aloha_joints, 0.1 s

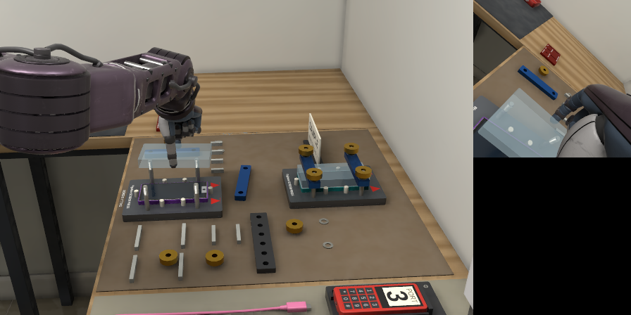R joints 95 65 -108 116 97 -41 -18, 441 -160 95, 0 0 -100, 45 89 1, 35, tips 13 7 105, 13 72 105, 5 37 53, -9 35 47, -18 35 43. Torso joints 617. Base. Camera 190 -968 537, 36 80 -48, 91 -42 -2
[1.662, 1.136, -1.877, 2.026, 1.696, -0.723, -0.312, 0.44, 0.013, 0.007, 0.105, 0.013, 0.072, 0.105, 0.005, 0.037, 0.053, -0.009, 0.035, 0.047, -0.018, 0.035, 0.043, 0.617, 0.000, 0.000, 0.000]

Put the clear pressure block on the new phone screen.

[1.607, 1.135, -1.929, 1.998, 1.731, -0.667, -0.472, 0.25, 0.014, 0.023, 0.103, 0.014, 0.057, 0.104, 0.005, 0.037, 0.053, -0.009, 0.035, 0.047, -0.018, 0.035, 0.043, 0.616, 0.000, 0.000, 0.000]
